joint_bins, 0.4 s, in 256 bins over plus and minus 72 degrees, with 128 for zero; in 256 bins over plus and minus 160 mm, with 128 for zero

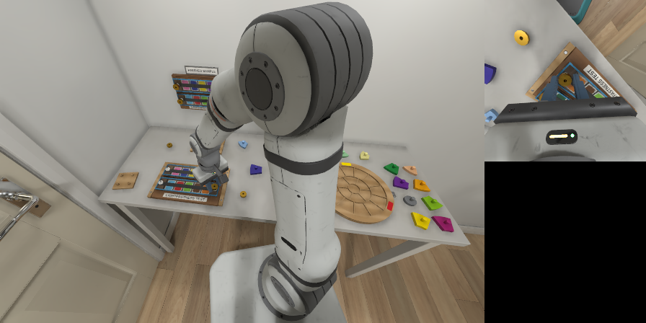R joints -29 12 131 0 36 -2, 390 185 872, 1 0 -100, -52 85 0, 30. Torso joints 415. Base. Camera 1 138 1444, 65 -10 -75, -15 -99 0

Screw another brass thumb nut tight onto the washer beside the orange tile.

128 128 128 128 128 45 69 128 128 128 128
